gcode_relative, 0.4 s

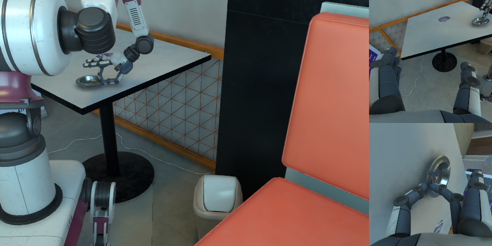R 507 -175 777, 4 76 -65, 4 65 76, 2, tips 0 -14 146, 23 87 142, 0 6 144, -23 87 142. L 496 454 942, 64 -66 -38, -76 -58 -28, 126, tips 0 76 145, 23 -74 147, 0 -74 147, -23 -74 147. Camera -817 -440 1334, 86 -5 -50, -5 -100 1

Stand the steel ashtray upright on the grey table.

T1 G91 G1 X-0.1 Y-1.6 Z0.9 A0.0 B0.0 C0.0 S6.8
T1 M100 (thumb) 0.0 -12.2 4.1
T1 M100 (index) 0.0 -1.3 1.2
T1 M100 (middle) 0.0 12.8 3.9
T1 M100 (ring) 0.0 -1.3 1.2
